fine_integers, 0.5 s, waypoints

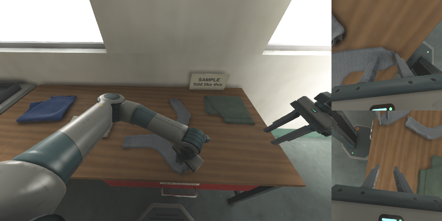R 420 -417 1020, 0 42 -91, 100 0 0, 46. L 364 -72 823, 6 4 -100, -75 -65 -7, 52. Base. Head 2 46. Camera 135 0 1449, 69 3 -72, 4 -100 0
41968,-41691,102014,-19848,-19761,-4359,4621,36435,-7233,82337,-28023,12825,-533,5191,0,0,0,352,8029

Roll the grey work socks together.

41982,-41698,102012,-19846,-19760,-4364,4621,36516,-7197,81435,-28020,12832,-530,5191,-5,18,-1,382,8036
